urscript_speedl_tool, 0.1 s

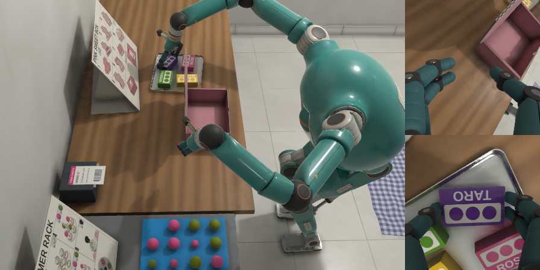R -114 1263 1582, -22 96 14, 51 -1 86, 84, tips 0 -51 146, 12 50 147, -12 50 147. L 2 1119 991, -22 76 61, 75 -27 61, 48, tips 0 33 145, 12 -32 146, -12 -32 147. Base. Camera 2094, 2 74 67, 100 -3 0

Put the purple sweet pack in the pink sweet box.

speedl(in_tool([0.027, 0.002, -0.101, 0.00, 0.00, 0.00]), a=5) # right
rq_move(116) # right
set_thumb([0.000, 0.000, 0.000]) # right
set_index([0.000, 0.000, 0.000]) # right
set_middle([0.000, 0.000, 0.000]) # right
speedl(in_tool([0.000, 0.000, 0.000, 0.00, 0.00, 0.00]), a=5) # left
rq_move(158) # left
set_thumb([0.000, 0.000, 0.000]) # left
set_index([0.000, 0.000, 0.000]) # left
set_middle([0.000, 0.000, 0.000]) # left
set_base([0.000, 0.000, 0.00])
